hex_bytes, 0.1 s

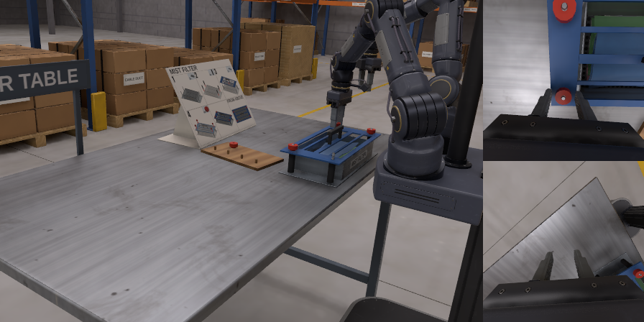R 512 298 1830, 0 100 0, 39 0 -92, 39. L 369 399 1620, 0 100 1, -60 1 -80, 43. Base. Camera 491, 2 33 94, 100 -5 0

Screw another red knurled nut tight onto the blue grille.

800800800800800800A5D7FD7FF7FA7F880B6E39CB800800800
